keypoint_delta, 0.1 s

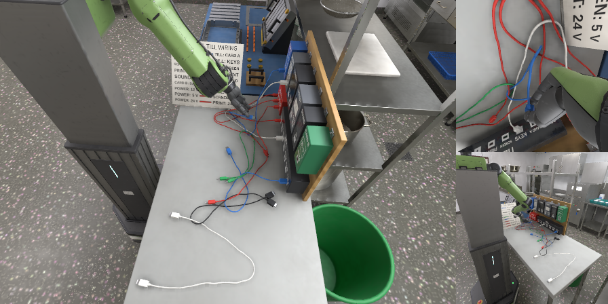R 105 729 764, 59 26 -77, 28 83 49, 3, tips 15 34 124, 16 57 126, 7 45 63, -10 43 56. Base. Camera 1628, 2 79 61, 100 -2 0

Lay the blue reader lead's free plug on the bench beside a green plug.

R513514493515488509509483501t503520493i504479491m500500500r500500500 B500500500
